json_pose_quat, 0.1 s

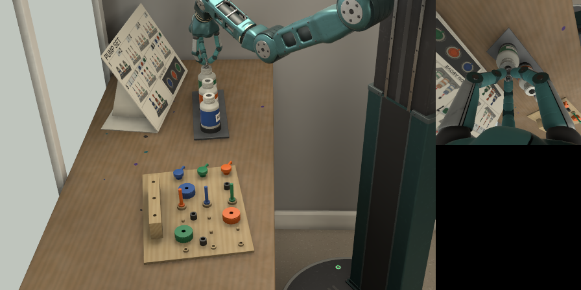R 201 -594 160, 0 0 -100, 18 98 0, 11, tips 0 -13 152, 12 7 152, -13 7 152. Base. Camera 1084 1072 1094, -40 -73 -56, -86 51 -5
{"arm": {"position": [0.201, -0.594, 0.160], "rotation": [0.000, 0.090, 0.996, 0.000], "gripper": 0.011, "thumb": [0.000, -0.013, 0.152], "index": [0.012, 0.007, 0.152], "middle": [-0.013, 0.007, 0.152]}, "base": [0.000, 0.000, 0.000]}

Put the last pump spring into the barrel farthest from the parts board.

{"arm": {"position": [0.200, -0.592, 0.153], "gripper": 0.000, "thumb": [0.000, -0.008, 0.150], "index": [0.006, 0.001, 0.149], "middle": [-0.008, 0.001, 0.149]}}
